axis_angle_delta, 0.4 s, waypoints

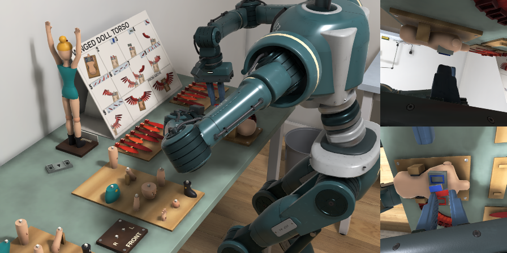R 314 -4 100, -17 -4 -98, 97 14 -18, 19. L 297 88 90, -1 -94 -33, 100 -1 0, 0. Base. Camera -338 1396 909, 41 -76 -50, -88 -47 1

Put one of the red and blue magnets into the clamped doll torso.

right position: -0.6 0.1 -0.5; rotation: 0.00 -0.01 -1.00 8.3; gripper: 1.7
left position: 0.0 0.0 0.0; gripper: 0.1
base: 0.0 0.0 0.0
